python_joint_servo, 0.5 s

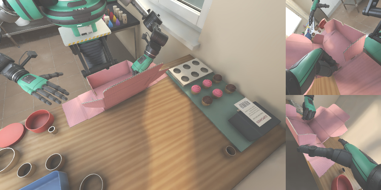R joints -33 51 22 133 74 -40 -23, 390 -251 933, 30 21 -93, 76 54 36, 96, tips 114 10 69, 27 143 97, 5 153 102, -17 145 97, -38 123 85. L joints 30 38 -28 104 75 -83 -58, 445 138 897, 10 1 -99, 1 100 1, 0, tips 16 -39 124, 21 -51 126, 4 -50 122, -12 -49 120, -27 -48 109. Torso joints 294. Base. Camera 864 -83 1397, -51 29 -81, 50 87 0
right.servo_j([-0.573, 0.895, 0.389, 2.319, 1.283, -0.699, -0.402])
right.gripper.move(0.096)
right.move_thumb(0.114, 0.010, 0.069)
right.move_index(0.027, 0.143, 0.097)
right.move_middle(0.005, 0.153, 0.102)
right.move_ring(-0.017, 0.145, 0.097)
right.move_little(-0.038, 0.123, 0.085)
left.servo_j([0.532, 0.672, -0.485, 1.822, 1.309, -1.447, -1.008])
left.gripper.move(0.000)
left.move_thumb(0.016, -0.039, 0.124)
left.move_index(0.021, -0.051, 0.126)
left.move_middle(0.004, -0.050, 0.122)
left.move_ring(-0.012, -0.049, 0.120)
left.move_little(-0.027, -0.048, 0.109)
torso.move(0.294)
base.move(0.000, 0.000, 0.000)

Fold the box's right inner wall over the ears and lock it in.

right.servo_j([-0.052, 1.038, -0.128, 2.201, 0.997, -0.942, -0.006])
right.move_thumb(0.114, 0.008, 0.067)
right.move_little(-0.038, 0.122, 0.086)
left.servo_j([0.528, 0.669, -0.488, 1.815, 1.306, -1.444, -1.004])
left.move_thumb(0.020, -0.076, 0.105)
left.move_index(0.018, -0.027, 0.114)
left.move_middle(0.004, -0.044, 0.120)
left.move_ring(-0.011, -0.044, 0.119)
